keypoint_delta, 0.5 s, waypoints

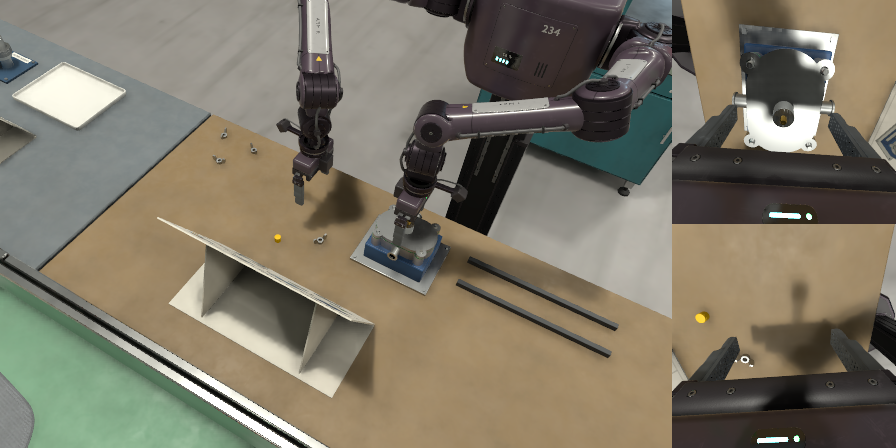R -3 996 908, 0 100 0, 50 0 87, 110. L 219 962 771, 0 100 0, -49 0 -87, 110. Base. Camera 1088, 4 78 62, 100 -5 0

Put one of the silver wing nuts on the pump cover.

R500500500500499501500499501 L500460500532500557469500445 B500500500
